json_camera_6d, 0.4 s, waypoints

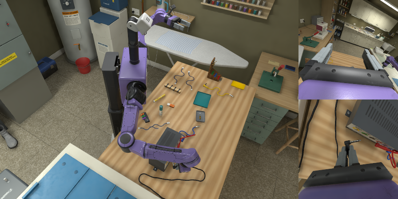R 165 382 1198, -17 48 86, -9 -87 48, 11. L 251 -506 1453, 82 49 -30, -54 48 -69, 94. Base. Camera 1267, 0 -67 -74
{"right": {"position": [0.165, 0.382, 1.198], "rotation": [-0.980, -0.001, -0.198, -0.095, -0.875, 0.475], "gripper": 0.011}, "left": {"position": [0.251, -0.506, 1.453], "rotation": [0.190, -0.728, -0.659, -0.539, 0.484, -0.690], "gripper": 0.094}, "base": [0.000, 0.000, 0.000]}

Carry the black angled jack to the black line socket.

{"right": {"position": [0.196, 0.340, 1.210], "rotation": [-0.774, 0.543, -0.326, -0.634, -0.666, 0.393], "gripper": 0.000}, "left": {"position": [0.251, -0.506, 1.453], "rotation": [0.190, -0.728, -0.659, -0.539, 0.484, -0.690], "gripper": 0.094}, "base": [0.000, 0.000, 0.000]}
